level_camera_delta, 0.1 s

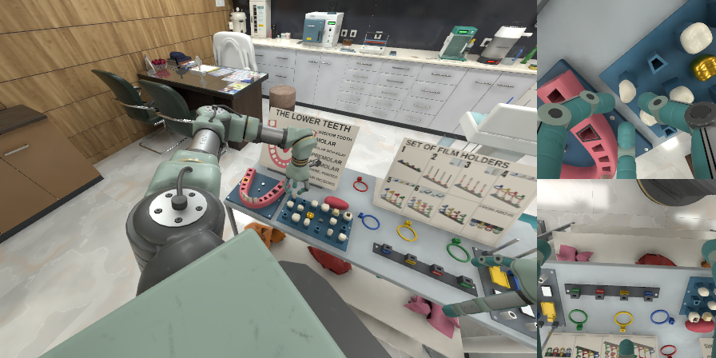R 404 390 59, 0 100 0, -58 0 82, 142, tips 0 -82 147, 71 41 147, -71 41 147. L 109 573 490, -1 100 -1, 80 0 -60, 26, tips 0 21 147, 18 -11 147, -18 -11 147. Base. Head 54 46. Camera 646, 0 72 69, 100 0 0

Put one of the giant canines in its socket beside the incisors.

R500500500 L503536502500501499499t500500500i500500500m500500500 B500500500
